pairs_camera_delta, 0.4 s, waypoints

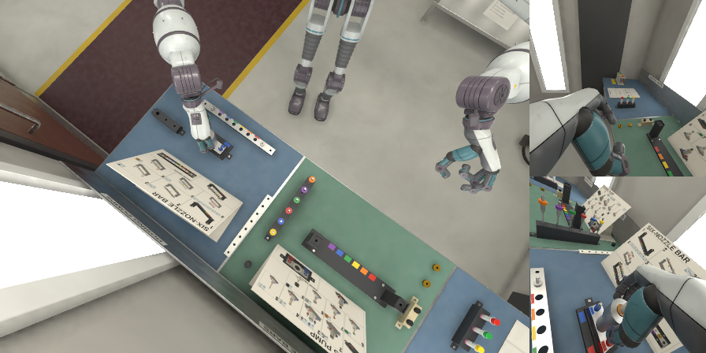R -217 -156 1084, 1 18 98, 4 98 -18, 55, tips 21 20 153, 34 95 155, 9 96 154. L 539 18 802, -36 66 66, -82 -56 12, 25, tips 24 -27 133, 25 -89 136, 9 -55 93. Base. Camera 2014, -1 -18 -98

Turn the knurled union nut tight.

R: position x=-2 y=+0 z=-1 rotation rx=-0.8 ry=-5.4 rz=-33.6 grip=+1 thumb thumb_x=+0 thumb_y=+1 thumb_z=+0 index index_x=+0 index_y=+0 index_z=+0 middle middle_x=+0 middle_y=+0 middle_z=+0 | L: position x=+0 y=+0 z=-1 grip=-1 thumb thumb_x=+0 thumb_y=+0 thumb_z=+0 index index_x=+0 index_y=+0 index_z=+0 middle middle_x=+0 middle_y=+0 middle_z=+0 | base forward=+0 left=+0 turn_left=+0.0
